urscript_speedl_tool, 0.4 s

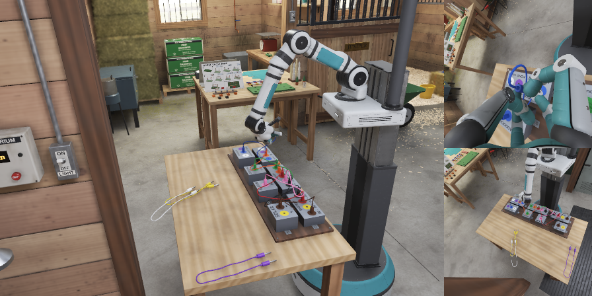R 217 713 1651, 38 60 70, -42 79 -45, 26, tips 0 28 99, 26 -9 108, 13 12 147, -12 13 148, -26 -8 109. Base. Camera 891, -2 42 91, 100 5 0

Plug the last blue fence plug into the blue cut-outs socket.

speedl(in_tool([0.015, 0.108, 0.083, 0.14, -0.01, -0.17]), a=5)
rq_move(237)
set_thumb([0.000, 0.000, 0.000])
set_index([0.000, 0.000, 0.000])
set_middle([0.000, 0.000, 0.000])
set_ring([0.000, 0.000, 0.000])
set_little([0.000, 0.000, 0.000])
set_base([0.000, 0.000, 0.000])
